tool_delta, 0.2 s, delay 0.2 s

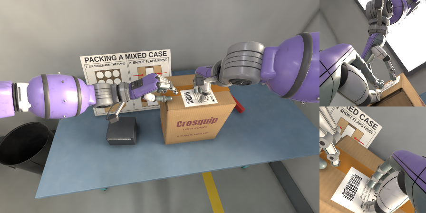R 136 378 351, 0 100 0, -14 0 99, 26, tips 12 25 125, 21 66 125, 4 67 125, -12 67 122. L 38 372 339, 81 56 14, -56 83 -9, 5, tips 16 -34 123, 15 -64 125, 7 -44 74, -10 -40 66. Base. Head 3 52. Camera 661, 0 79 62, 100 0 0

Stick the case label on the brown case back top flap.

R533500503500500500498t504502500i500500500m500499500r500500500 L499507503499500500529t498529502i501501500m500500499r500500500 B500500500
